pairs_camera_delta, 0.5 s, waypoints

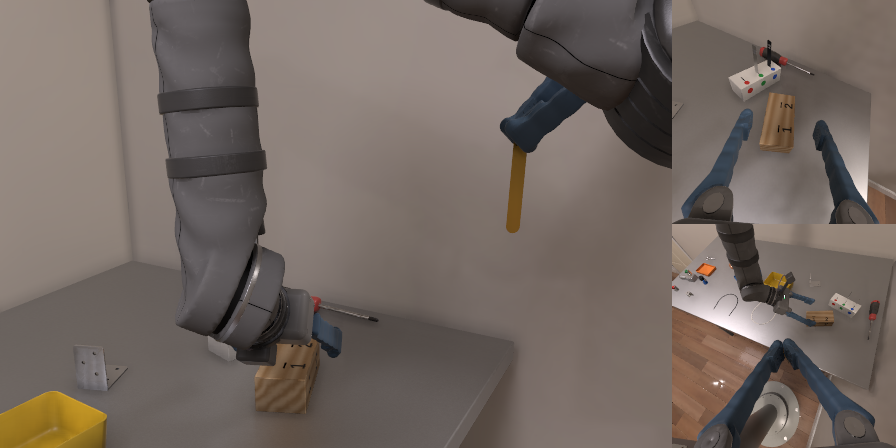R 169 -84 606, -70 70 16, -5 -27 96, 0. L -58 133 772, 11 32 94, 99 3 -13, 96. Camera 431, 0 -96 -28

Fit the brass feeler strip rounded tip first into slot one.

R: position x=+0 y=+0 z=+0 | L: position x=-1 y=+48 z=+50 rotation rx=-0.1 ry=-0.9 rz=+0.0
